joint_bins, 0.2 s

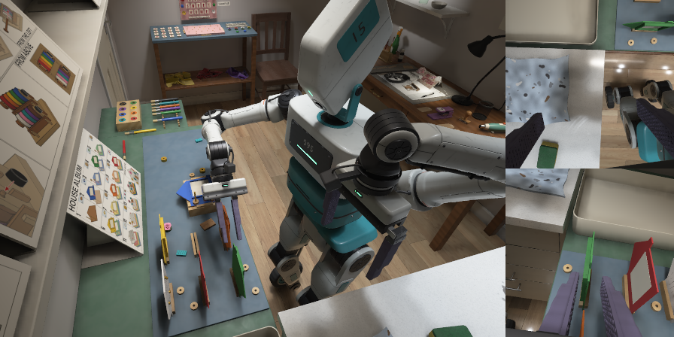R joints 64 36 -65 119 -103 59 -5, 418 53 160, 15 72 -67, 98 -18 3, 31. L joints 12 135 20 107 -36 102 -153, 287 334 403, 0 0 -100, 0 -100 0, 128. Torso joints 386. Base. Camera 634 570 912, -36 -67 -65, -89 45 3

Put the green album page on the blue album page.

126 124 126 125 124 126 129 61 128 128 128 128 128 128 128 255 128 128 128 128
